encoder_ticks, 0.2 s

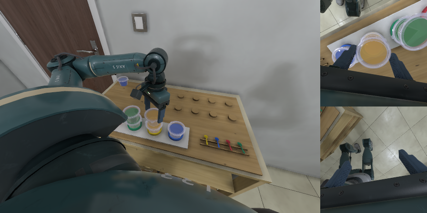R joints 155 64 -113 121 -47 107 -122, 281 -265 337, 0 0 -100, 0 -100 0, 110. L joints 72 79 -64 134 -83 102 48, 295 303 130, -9 2 -100, 12 99 0, 77. Torso joints 353. Base. Head 45 43. Camera 88 59 466, 52 52 -68, 71 -71 0
3816,2774,764,3430,1511,3266,665,110,2866,2947,1320,3574,1107,3210,2596,77,353,0,0,2048,2561,2538

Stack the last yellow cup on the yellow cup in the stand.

3816,2774,764,3430,1511,3266,665,110,2853,2949,1312,3576,1091,3196,2593,74,353,0,0,2048,2560,2538
